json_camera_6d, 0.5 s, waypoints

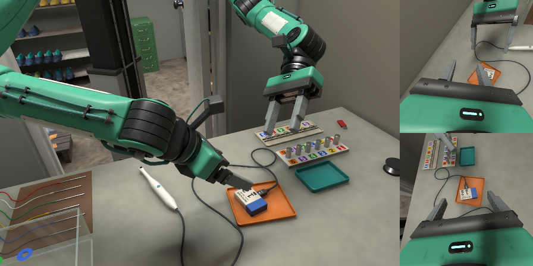R 60 71 557, 66 38 65, 46 47 -75, 100. L 161 -11 550, -34 88 -33, -59 7 80, 51. Camera 507, -6 -83 -55
{"right": {"position": [0.060, 0.071, 0.557], "rotation": [0.588, -0.797, -0.139, 0.464, 0.473, -0.749], "gripper": 0.100}, "left": {"position": [0.161, -0.011, 0.550], "rotation": [-0.731, -0.469, -0.496, -0.591, 0.071, 0.803], "gripper": 0.051}}

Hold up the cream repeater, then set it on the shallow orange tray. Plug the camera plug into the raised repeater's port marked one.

{"done": true}
